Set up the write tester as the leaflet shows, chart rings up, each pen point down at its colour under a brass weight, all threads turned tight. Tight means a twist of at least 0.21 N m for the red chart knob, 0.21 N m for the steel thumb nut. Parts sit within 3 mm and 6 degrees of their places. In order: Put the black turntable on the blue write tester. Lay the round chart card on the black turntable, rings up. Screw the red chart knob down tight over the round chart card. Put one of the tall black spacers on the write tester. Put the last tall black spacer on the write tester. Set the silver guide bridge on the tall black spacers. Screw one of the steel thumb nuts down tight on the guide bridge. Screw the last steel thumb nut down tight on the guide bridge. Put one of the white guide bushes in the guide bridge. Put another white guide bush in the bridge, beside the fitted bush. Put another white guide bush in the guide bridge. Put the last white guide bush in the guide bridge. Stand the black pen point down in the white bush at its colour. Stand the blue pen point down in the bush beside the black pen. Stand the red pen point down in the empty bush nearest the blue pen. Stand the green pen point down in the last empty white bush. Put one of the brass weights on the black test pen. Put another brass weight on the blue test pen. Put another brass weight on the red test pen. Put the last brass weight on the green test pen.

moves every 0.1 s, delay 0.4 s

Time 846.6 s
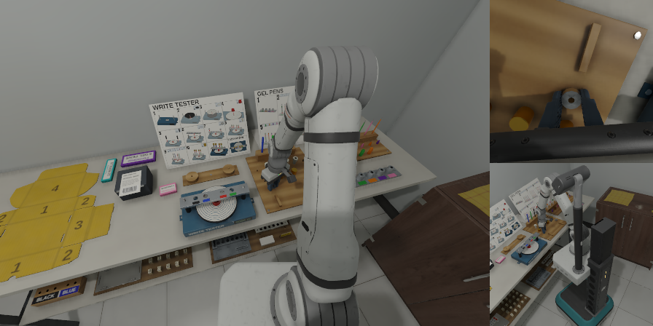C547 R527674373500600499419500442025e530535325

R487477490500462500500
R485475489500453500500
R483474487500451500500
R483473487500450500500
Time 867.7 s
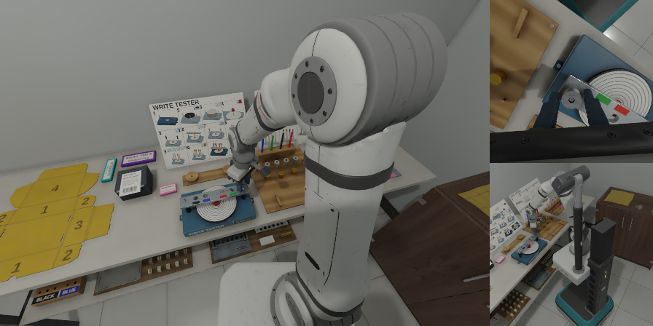C547 R495647356500600499458499409034e521522296

R500500499500440500500
R500500499500440500500
R500500500500443500487
R500500500500463500500
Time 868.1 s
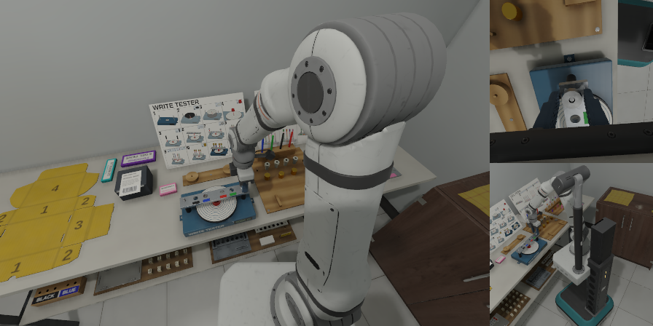C547 R495648356500600499542499409034e521522296

R500500500500485500500
hold
hold
hold
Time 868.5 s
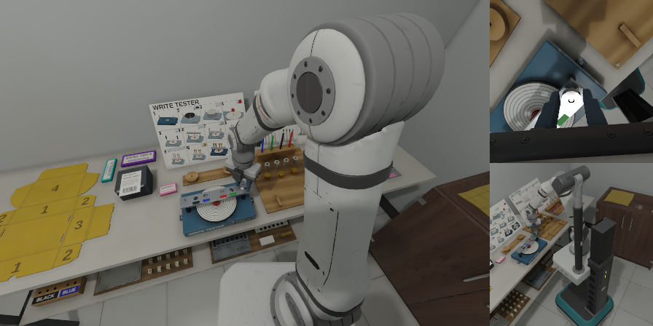C547 R495648356500600498592499462027e521522296

R500500500500500500490
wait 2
R500500500501525500500
R500500500501549500500
R500500500500559500500
R500500500500560500500
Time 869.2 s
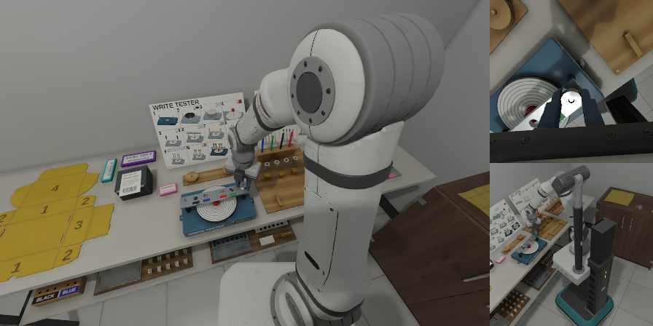C547 R495648356500600499593499464027e521522296

R500500500500561500500
R500500500500561500500
R500500500500560500500
R500500500500560500500
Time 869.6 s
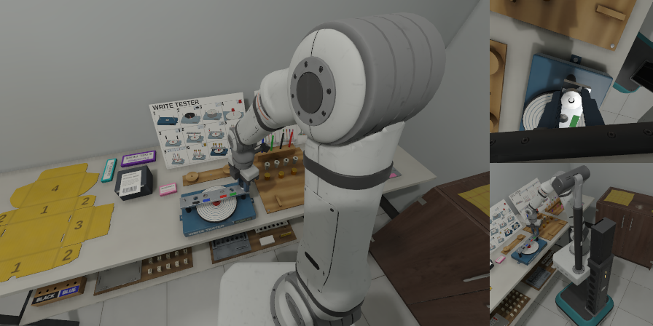C547 R495648356500600499542499409027e521522296

R500500500500560500500
R500500500500561500500
R500500500500561500500
R500500500500561499500
